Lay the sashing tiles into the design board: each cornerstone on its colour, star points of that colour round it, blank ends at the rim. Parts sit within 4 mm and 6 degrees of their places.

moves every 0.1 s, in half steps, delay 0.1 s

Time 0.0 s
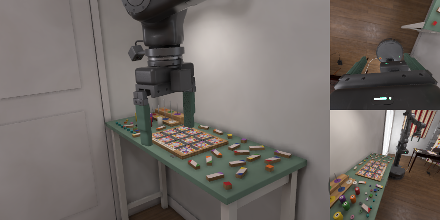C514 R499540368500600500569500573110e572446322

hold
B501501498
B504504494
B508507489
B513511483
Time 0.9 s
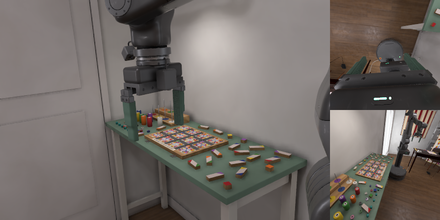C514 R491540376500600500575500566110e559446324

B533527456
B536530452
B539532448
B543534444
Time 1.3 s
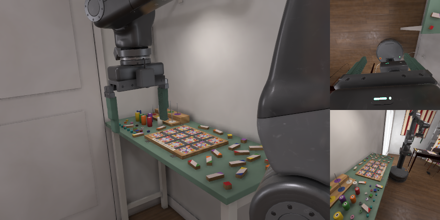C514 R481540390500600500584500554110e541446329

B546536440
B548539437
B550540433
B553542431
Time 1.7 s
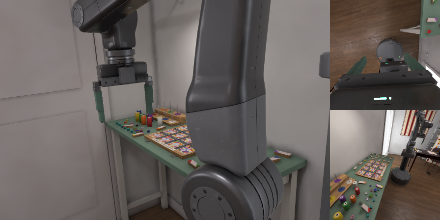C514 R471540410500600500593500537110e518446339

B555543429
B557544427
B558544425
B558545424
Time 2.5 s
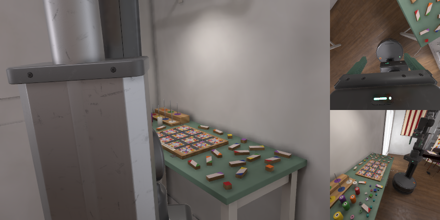C514 R464540464500600500600500493110e474446379

B557544426
B556543427
B554543429
B552541432
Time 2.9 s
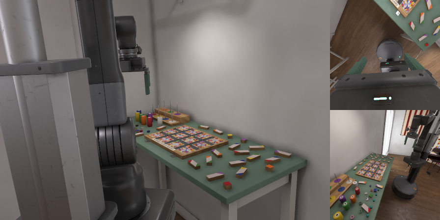C514 R469540490500600500596500471110e461446405

B550540435
B548538437
B545536441
B541533445
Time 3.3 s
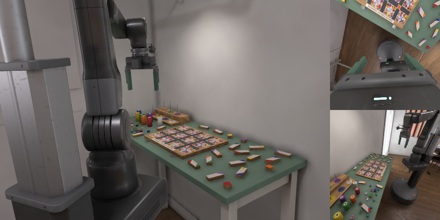C514 R478540511500600500588500453110e454446429

B538531449
B535529453
B532526458
B528523463
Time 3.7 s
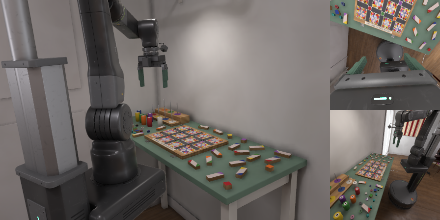C514 R488540525500600500581500441110e452446448

B523520468
B519517474
B515513479
B511510485
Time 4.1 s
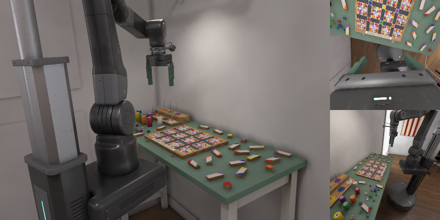C514 R494540533500600500575500434110e452446459

B507506490
B503503496
hold
hold
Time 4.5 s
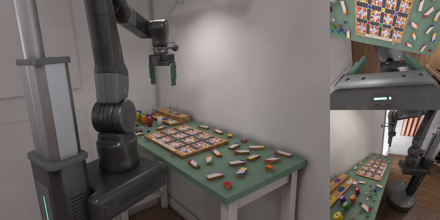C514 R496540534500600500574500433110e452446461

hold
hold
R495508509500500500460
R489520519500500500460
R480540534500498500460
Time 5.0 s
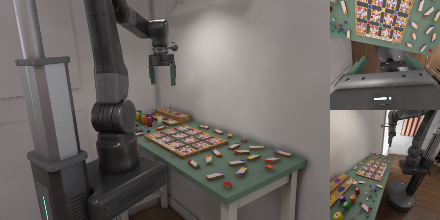C514 R495542535500600500574500433110e453446463

R471556553500498500460
R462568568500498500460
R457574577500496500464
R452576581502496501500
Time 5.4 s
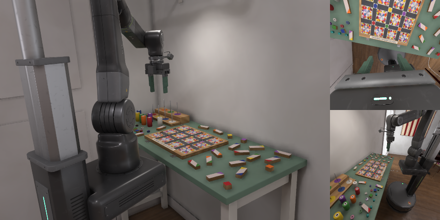C514 R488554548500600499575499434064e456447479

R451574583502496501500
R454574582502496501500
R454574582502496501500
R454574582
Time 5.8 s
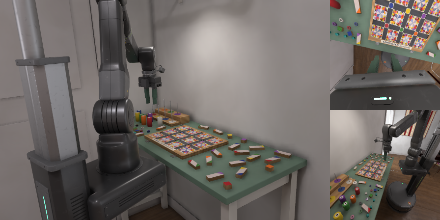C514 R478571565500600499577500437034e456453502

R453574584502496501500
R453574584
R452574581502496501500
R452574581
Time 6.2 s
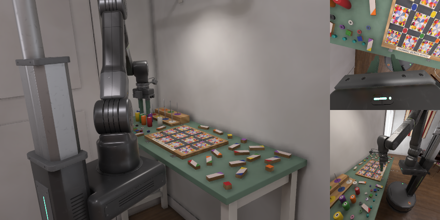C514 R467587583500600499579500439034e451464523

R455574580503498499500
R460568572503496499500
R466560557
R477542540502498501500
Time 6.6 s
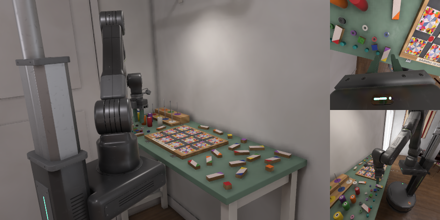C514 R457603600500600499580499441034e446477540

R489526523
R494510510
hold
hold
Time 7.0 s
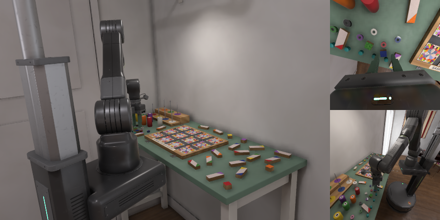C514 R454609604500600500581500441034e445481543

hold
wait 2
R500496496
hold
hold
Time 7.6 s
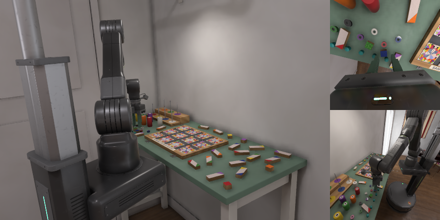C514 R454608604500600500581500441034e445481543

R502498497
hold
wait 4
R501516498
R505532499
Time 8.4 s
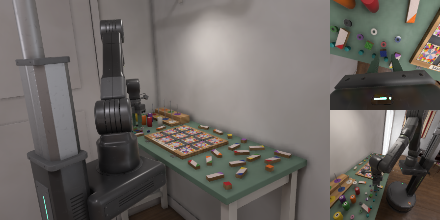C514 R455608604500600500581500441034e445481543

R505534499
R501526498
R499514497
R500512496500500500466
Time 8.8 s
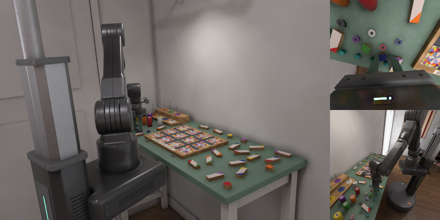C514 R455614604500600501581501441034e445484546

hold
hold
R503510495
hold
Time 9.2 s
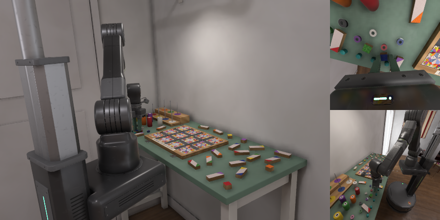C514 R455614604499600501581501441003e445484546

hold
hold
R502502497
R502488497
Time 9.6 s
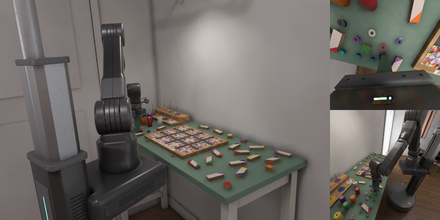C514 R455614604500600500581500441000e445484546

R513460494500502500500
R528436488500506500500
R551440481500510500500
R574456474500514500500
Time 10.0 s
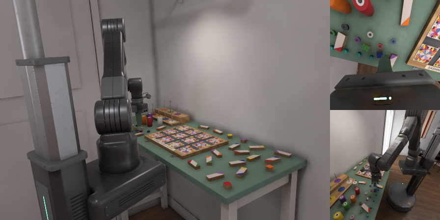C514 R461604602500600500578500438000e449478540

R595474468500516500500
R610490463500520500500
R617502460498522499500
R618508461498520499500
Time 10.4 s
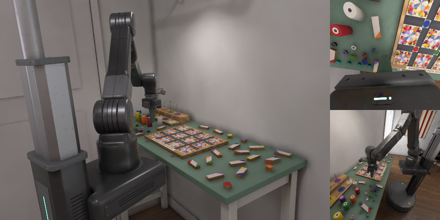C514 R484601596499600500568500427000e462475537

R617516460501520498500
R614524460501520498500
R602528465500518500500
R584528471500516500500
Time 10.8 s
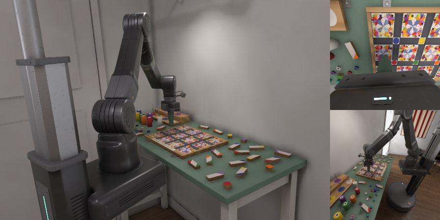C514 R509606588499600500557500418000e476478537

R559522479501512498500
R535512488
R516504493499502497500
hold
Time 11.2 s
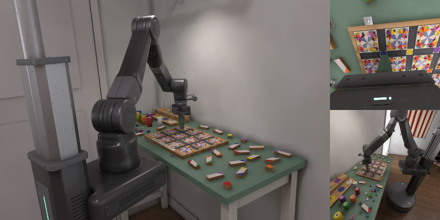C514 R518610586500600500552500415000e482480537

R498498499500500500500
R498498499
hold
R498498499500500500534
R487488502500498500500
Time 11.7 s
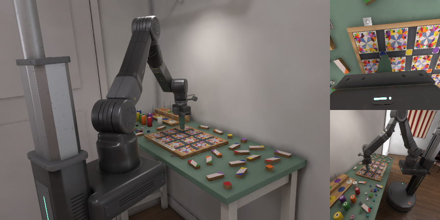C514 R518610586500600500552500415000e482480537

R473478507500496500500
R448468513500492500500
R427468522500486500529
R404478529500482500500
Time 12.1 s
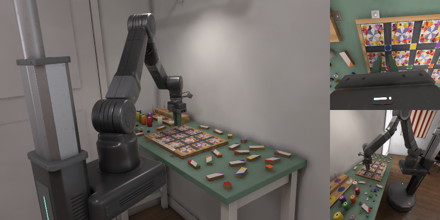C514 R507604589500600500558500418034e475476536

R389492534500480500500
R383498538502480501500
R382498535502478501500
R382500535500478500500
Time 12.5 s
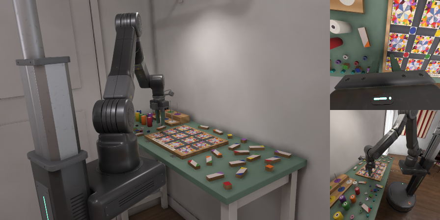C514 R482603596500600500570500428029e460476538

R385504534500480500500
R398512531501482503500
R416518525501484503500
R442524515500488500500
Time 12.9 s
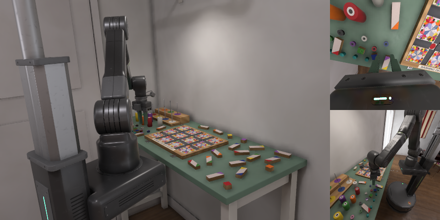C514 R460606603500600500579500439029e448479541

R464524509500494500500
R485518503502498501500
R497510501
R501504498
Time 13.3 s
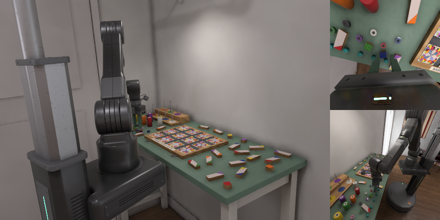C514 R455610604500600500581500441029e445482544

hold
hold
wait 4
R500518496
R500534496500502500500
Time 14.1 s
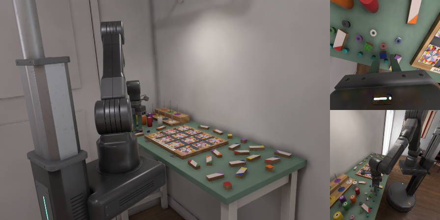C514 R455612604500600500581500441029e445483545

R500528496
R499512497500500500471
hold
hold
